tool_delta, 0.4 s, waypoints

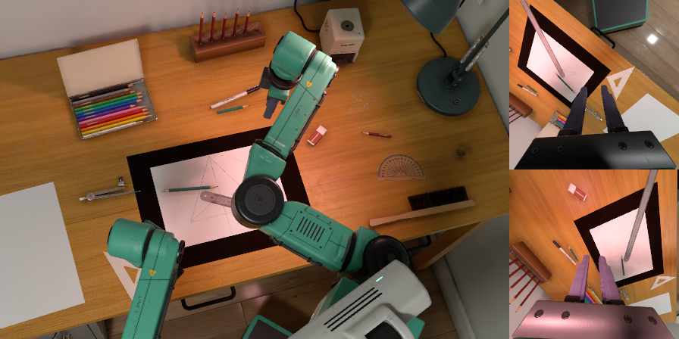R 187 1378 707, -7 100 -2, -21 -3 -98, 18. L -41 1386 385, 17 96 21, -52 27 -81, 26. Camera 1581, 10 92 37, 99 -11 0

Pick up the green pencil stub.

R443420617495487447500 L478429534554506512500
